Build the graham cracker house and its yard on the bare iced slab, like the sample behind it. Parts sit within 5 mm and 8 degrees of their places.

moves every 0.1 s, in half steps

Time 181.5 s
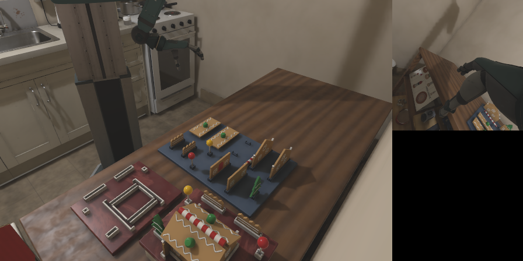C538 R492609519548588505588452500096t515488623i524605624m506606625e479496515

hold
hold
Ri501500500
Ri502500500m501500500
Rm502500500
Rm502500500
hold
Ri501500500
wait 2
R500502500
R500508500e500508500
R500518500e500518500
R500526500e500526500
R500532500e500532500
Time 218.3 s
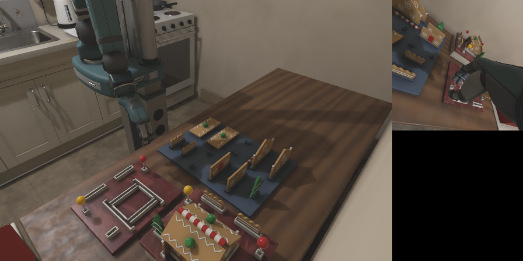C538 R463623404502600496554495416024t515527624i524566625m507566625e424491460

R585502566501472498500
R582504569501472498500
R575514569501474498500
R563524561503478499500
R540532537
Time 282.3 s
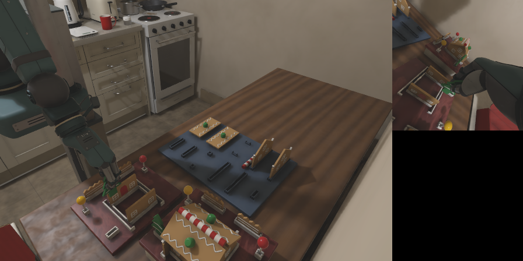C538 R450614351504600498576495435001t515540625i524556625m506556625e382494405

R501498503 B512500500
hold
hold
hold
hold
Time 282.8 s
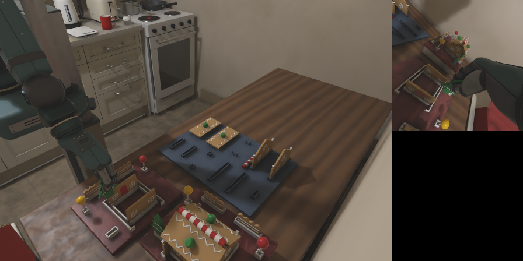C538 R448614350504600497576495435001t515540625i524556625m506556625e379494403

Rt501511496i498494498m499493496
hold
hold
hold
R505512480497500501500t501512496m500495498
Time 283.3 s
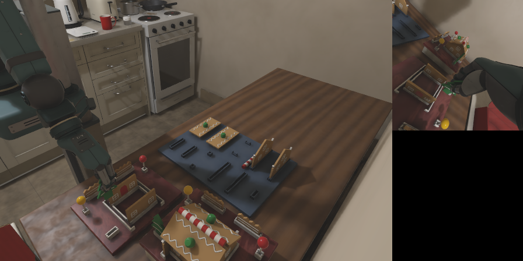C538 R449614350504600497576495435001t515540625i523556625m506556625e379494403

R510526459495498502500
R514538441492498504500
R514544437492498504500
R508544458
R503540486
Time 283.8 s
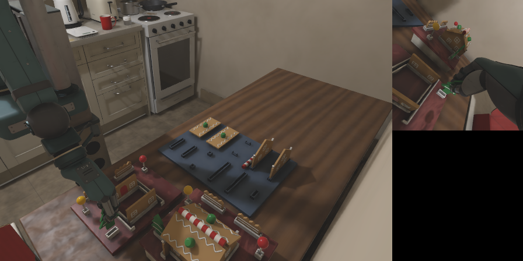C538 R452625337501600493577495437001t515540625i523556625m506556625e387503393

R499524497498500499500
hold
hold
hold
R499502502
R500504500501502498500
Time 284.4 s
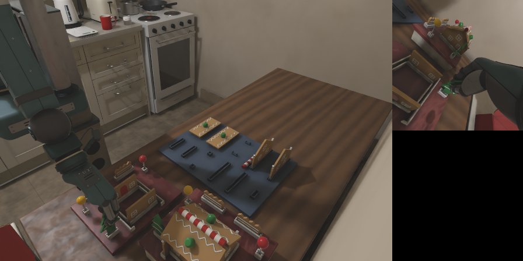C538 R452628337501600492577494437001t515540625i523556625m506556625e389505391

R498508499
R498510499
R500510500
R500510500
hold
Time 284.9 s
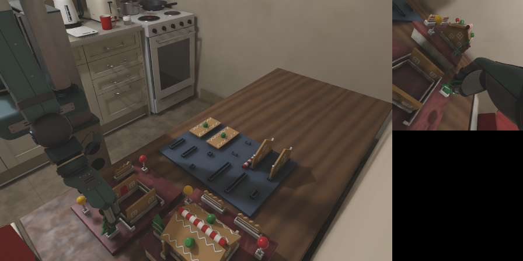C538 R451630337502600492577494436001t515540625i523556625m506556625e390507390

hold
hold
R500502500501502498500
R498506499503504499500
R498506499503504499500
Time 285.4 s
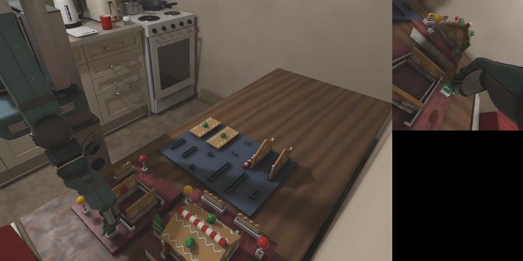C538 R451631337503600493575494435001t515540625i523556625m506556625e390507390

R498506499503504497500
R498506499503506497500
R499506497t500509497i499496498m500496498
R499504497501502498500t500503499i500499499m500499499
Rt500499500i500501500m500501500
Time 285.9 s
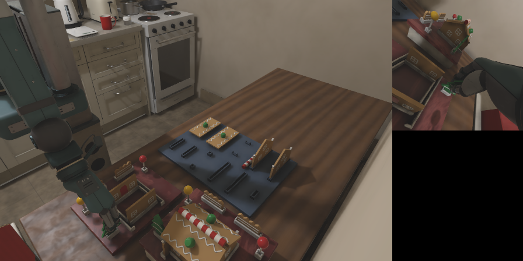C538 R451632336504600495573493432002t514539625i524556625m506557625e390508389

Rt500497500i500503500m500503500
Rt500495500i500505500m500505500
Rt501489499i500509500m500510500
Rt501491499i500506500m500506500
Rt501495500m500502500
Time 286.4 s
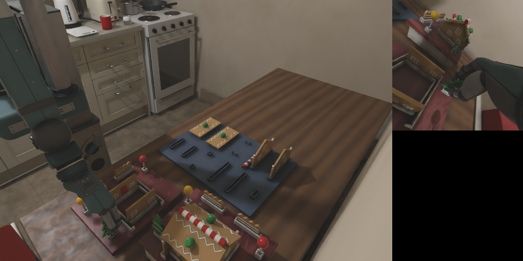C538 R451633336504600495573493432020t515529624i524564625m506565625e390508389

hold
hold
R499478502
R499454502t500498500i500502500m500502500
R502434505501502498500
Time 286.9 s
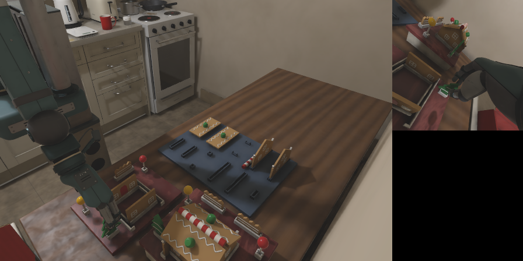C538 R451628336505600495573493432020t515529624i523565625m506564625e388505391

R507428509504506495500
R512452519508512488500
R516480527510516482500
R520496528511516481500
R521498531511516481500
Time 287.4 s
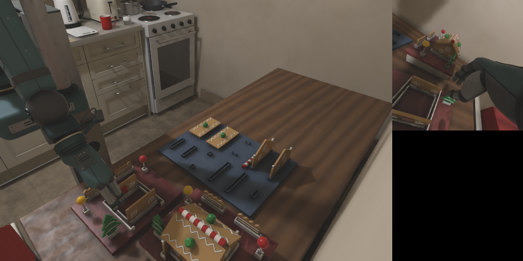C538 R456617343518598502562490422024t515527624i524566625m506566625e384499397

R520500533513516481500
R519500530513516481500
R519502530514516479500
R521500531514516479500
R520500533516516480500
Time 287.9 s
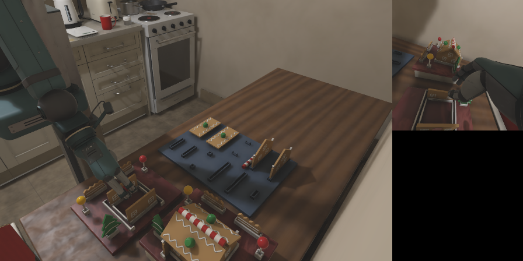C538 R461617350535593509549490413024t515527624i524566625m506566625e386499399

R520500533515514482500
R519500530515514482500
R518502528515512482500
R515502522512510485500
R511500517508506490500
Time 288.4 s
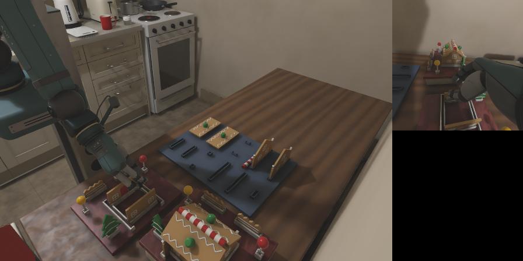C538 R467617358552584515536495407024t515527624i524566625m506566625e389500401

hold
hold
hold
B497500500
B490500500
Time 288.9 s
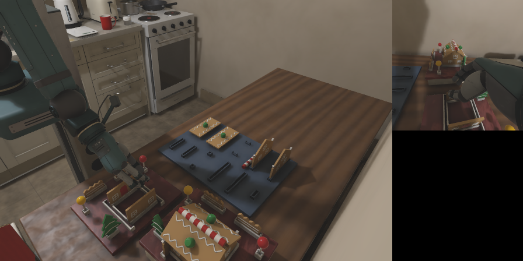C538 R468617360553583516535496407024t515527624i524566625m506566625e390500402

R501500503 B485500500
B488500500
B497500506
B503500518
B506500534
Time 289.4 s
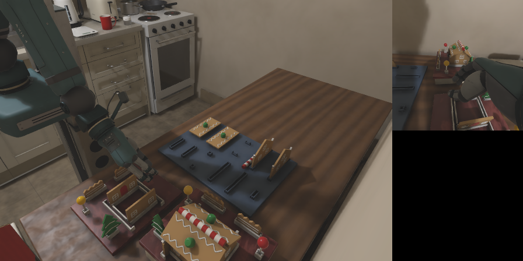C538 R472617365553583518538496407024t515527624i524566625m506566625e393501405

R503500503 B507500549
R503500503 B509500560
B510501566
B510501568
R499500502 B510501566
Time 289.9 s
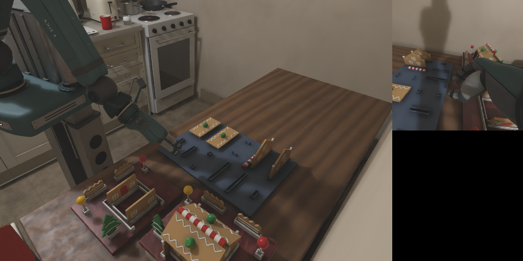C538 R485617389548583529557496418024t515527624i524566625m506566625e399501410

B509501560
B507500550
B505500536
B503500521
R501500498
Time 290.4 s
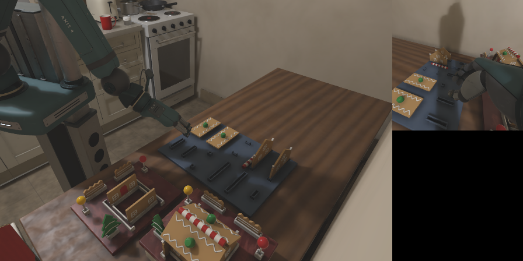C538 R490617408542583537570496429024t515527624i524566625m506566625e402501414

R499500497
hold
hold
R527500497
R555500494
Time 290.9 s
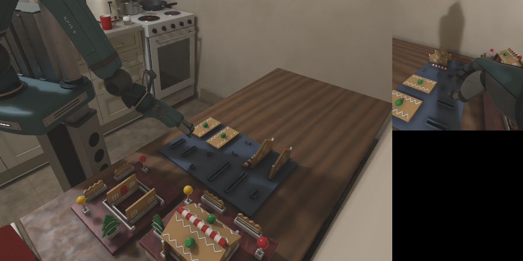C538 R494617407542583537570496429024t515527624i524566625m506566625e403501414

R575502492
R584502489
R589502489500500500500
R589502489
R589500489
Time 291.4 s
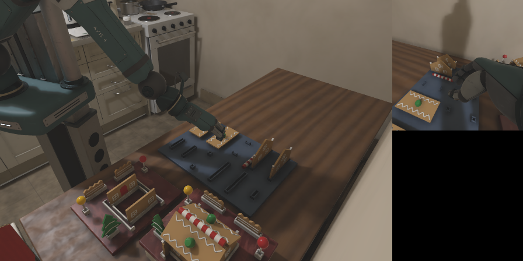C538 R518618405541583537571496430024t515527624i524566625m506566625e413511413

R589500489499500497500
R589500489499498497500
R589502489
R589502487
R587500488
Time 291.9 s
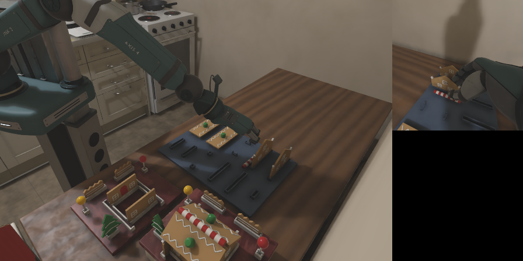C538 R543618402541583537572496430024t515527624i524566625m506566625e424527412

R572500489
R552500491
R528500493
hold
hold
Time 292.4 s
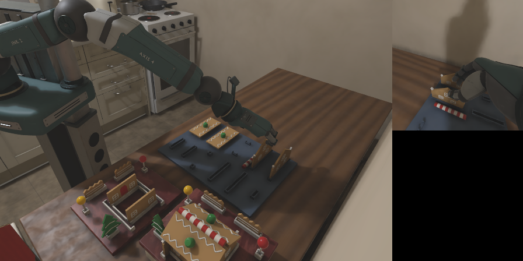C538 R552618401542583537572496430024t515527624i524566625m506566625e430539411

hold
R500516500
R500532500499498502500
R500540500
R500540500500500500500
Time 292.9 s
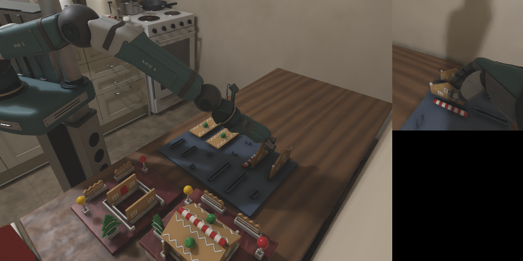C538 R552626401541583537572496431024t515527624i524566625m506566625e431543411

R498536499
R498528499
R500516500
hold
hold
Rt500506500i500496500m500496500
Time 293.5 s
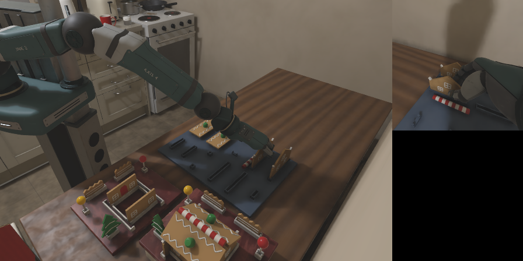C538 R552631401541583537572496431024t515527624i524566625m506566625e432547411

hold
Ri500496500m500496500
Rt500505500i500496500m500496500
Rt500504500i500496500m500496500
Rt500504500i500496500m500496500
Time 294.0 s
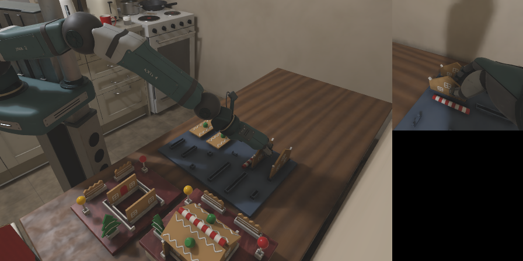C538 R552631401541583537572496431010t515535624i524560625m506560625e432547411

Rt500505500i500496500m500496500
Ri500496500m500496500
Rt500505500i500496500m500496500
Rt500500499i500495500m501500500
Rt500505498i500499499m500499499
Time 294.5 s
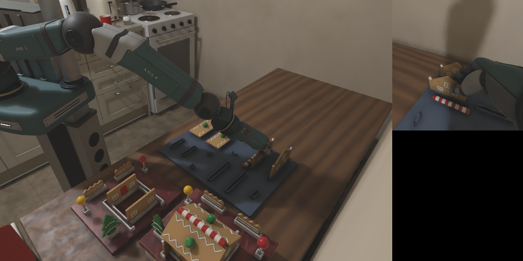C538 R552630401541583537572496431003t515538625i524556626m506556626e432547411

Rt501510496i499498498m500497498
Rt501514496i499497498m499495498
Rt501512496i499495498
hold
Rm500494497
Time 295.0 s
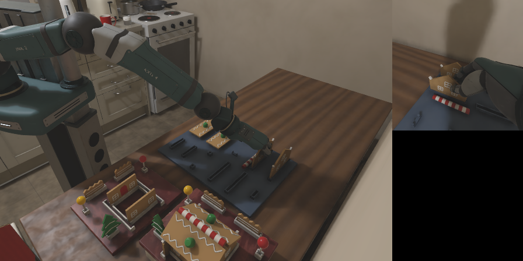C538 R552631401541583537572496431001t515540624i524557625m506556625e432547411

hold
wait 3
R499498502
hold
hold
hold
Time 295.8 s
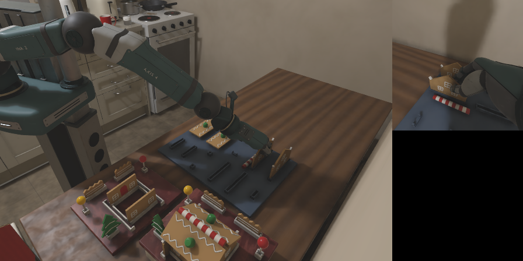C538 R552630401541583537572496431001t515540624i524556625m507556625e432547411

R498482499
R498460499
R500436500
R498420499
R494406498
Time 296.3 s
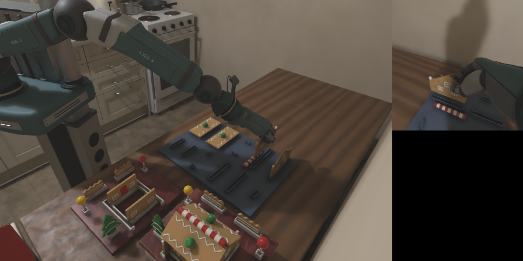C538 R552615400541583537572496431001t515540624i524556625m507556625e429538411

R485400495
R453424483500504500500
R420458469500506500500
R401484461500508500500
R395496461499510502500
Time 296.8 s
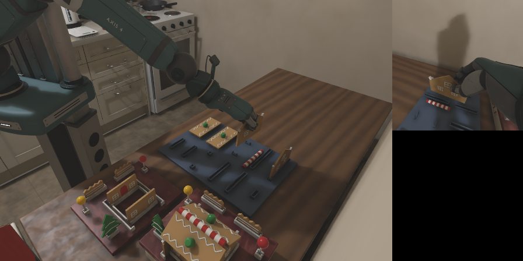C538 R534601393544583535568495427001t515540624i524556625m507556625e417517410

R393502460499510502500
R394502458499510502500
R394500458499512502500
R394500458499512502500
R394502458499512502500
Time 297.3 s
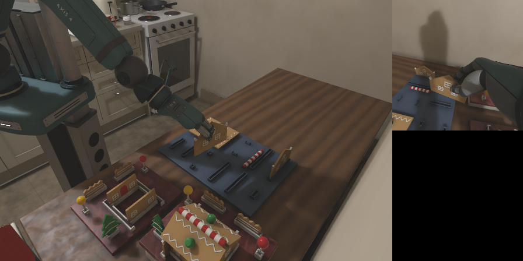C538 R508601383546583530561495421001t515540624i524556625m507556625e401501407

R394502458499514502500
R394502456502516501500
R394502456500516500500
R396502459499516502500
R401502461499516502500
